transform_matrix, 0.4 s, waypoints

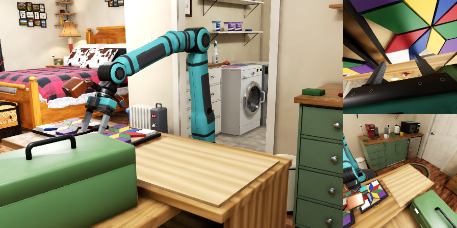R 767 123 929, 49 11 -86, -21 98 0, 78. Camera 1343 1218 1250, -64 -74 -22, -75 66 -2
matrix: -0.846 -0.210 0.491 0.767 -0.180 0.978 0.107 0.123 -0.502 0.002 -0.865 0.929; gripper: 0.078

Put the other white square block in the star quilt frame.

matrix: -0.851 -0.201 0.485 0.746 -0.176 0.980 0.097 0.120 -0.495 -0.003 -0.869 0.975; gripper: 0.090
